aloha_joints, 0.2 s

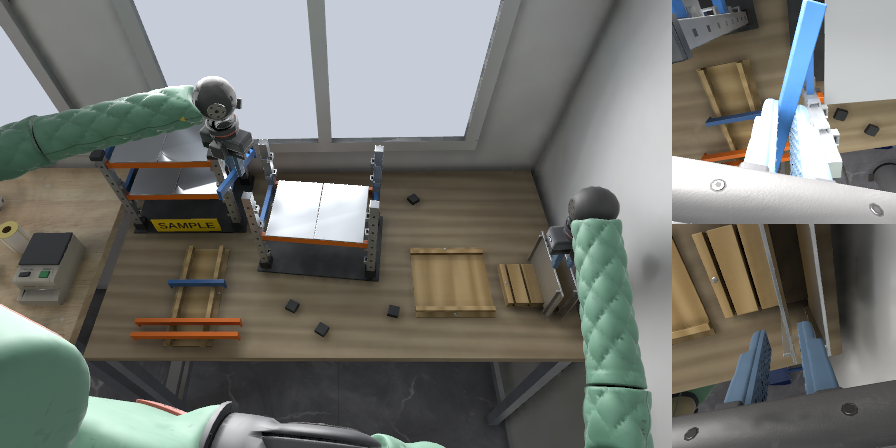R joints 8 54 5 94 49 -103 173, 651 -732 190, 1 -9 -100, 10 -99 9, 24. L joints 78 34 -82 104 -100 94 51, 754 59 331, 0 0 -100, -32 -95 0, 11. Torso joints 911. Base. Camera 51 -285 1107, 58 9 -81, 11 -99 -3
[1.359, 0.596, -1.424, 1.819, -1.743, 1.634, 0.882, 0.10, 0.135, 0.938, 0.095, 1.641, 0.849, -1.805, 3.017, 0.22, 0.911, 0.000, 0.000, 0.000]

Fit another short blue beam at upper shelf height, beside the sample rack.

[1.384, 0.554, -1.423, 1.776, -1.725, 1.647, 0.994, 0.00, 0.135, 0.939, 0.095, 1.643, 0.850, -1.807, 3.018, 0.22, 0.910, 0.000, 0.000, 0.000]
